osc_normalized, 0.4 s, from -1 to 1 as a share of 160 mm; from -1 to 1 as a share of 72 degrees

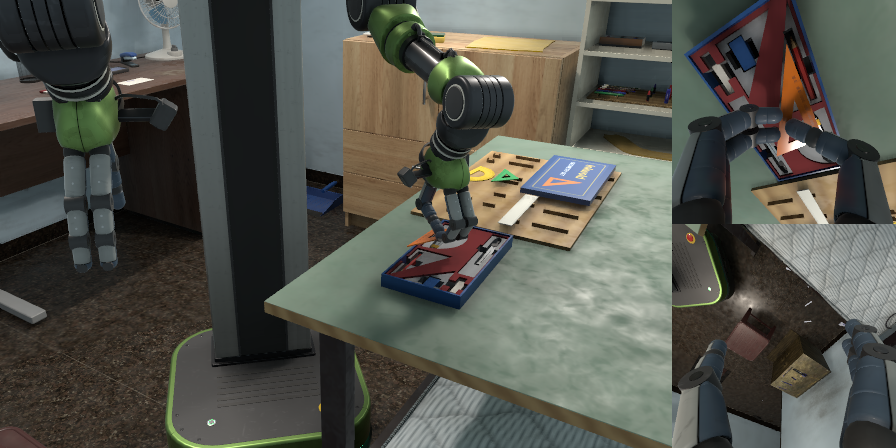R 658 -177 979, 0 0 -100, 100 0 0, 126, tips 0 -75 146, 12 74 147, -12 74 147. L 431 277 811, 8 1 -100, -95 -29 -8, 3, tips 0 10 129, 12 -10 130, -12 -10 130. Base. Camera 1288 -44 1247, -90 16 -41, 18 98 -1

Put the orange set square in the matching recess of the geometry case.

[0.005, 0.000, -0.003, 0.000, 0.000, 0.000, -1.00, 0.000, 0.000, 0.000, 0.000, 0.000, 0.000, 0.000, 0.000, 0.000, 0.059, -0.121, -0.104, -0.006, 0.036, 0.005, 1.00, 0.000, -0.006, -0.004, 0.000, 0.000, 0.000, 0.000, 0.000, 0.000, 0.000, 0.000, 0.000]
